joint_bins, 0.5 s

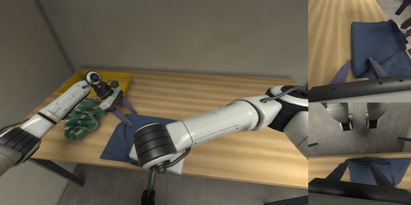R joints 82 7 -94 122 -110 98 -53, 302 5 864, 22 -5 -98, 22 98 -1, 86. L joints 48 33 -40 72 -96 90 -69, 523 158 821, -9 -57 -81, -100 5 7, 70. Torso joints 343. Base. Head 6 45. Camera 151 8 1315, 71 7 -70, 10 -100 0

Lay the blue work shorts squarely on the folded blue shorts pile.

152 138 133 111 158 130 167 163 129 128 128 129 129 129 129 139 125 128 128 128 128 128
